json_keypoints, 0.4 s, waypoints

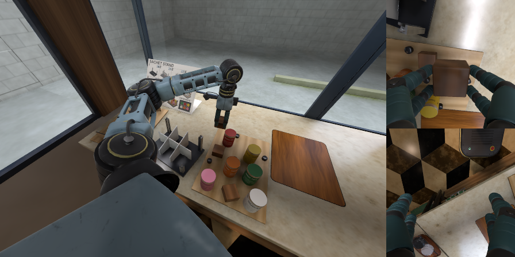R 342 -328 334, 0 0 -100, 0 100 0, 112, tips 19 -66 131, 19 66 131, -19 66 131, -19 -66 131. L 466 361 171, 2 0 -100, 78 62 1, 49, tips 19 33 131, 19 -32 131, -19 -33 131, -19 32 131. Base. Head 55 45. Camera 99 67 567, 40 58 -71, 82 -57 0
{"right": {"points": [342.8, -328.7, 453.7, 342.5, -394.3, 333.5, 342.4, -262.6, 333.9], "thumb": [18.6, -65.8, 131.2], "index": [18.6, 65.7, 131.2], "middle": [-18.6, 65.7, 131.2], "ring": [-18.6, -65.7, 131.2]}, "left": {"points": [463.4, 361.6, 291.5, 492.4, 382.5, 171.9, 438.6, 339.9, 171.1], "thumb": [18.5, 33.0, 130.7], "index": [18.6, -31.9, 130.8], "middle": [-18.6, -33.3, 131.1], "ring": [-18.6, 31.7, 130.9]}, "base": [0.0, 0.0, 0.000], "head": [0.961, 0.786]}

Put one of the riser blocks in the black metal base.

{"right": {"points": [342.7, -328.3, 453.7, 342.4, -394.2, 333.7, 342.3, -262.5, 333.7]}, "left": {"points": [346.4, 481.4, 302.2, 371.2, 492.5, 182.3, 323.2, 468.6, 182.1], "thumb": [18.5, 22.6, 128.9], "index": [18.6, -15.8, 127.0], "middle": [-18.6, -16.6, 128.1], "ring": [-18.6, 16.1, 127.3]}}
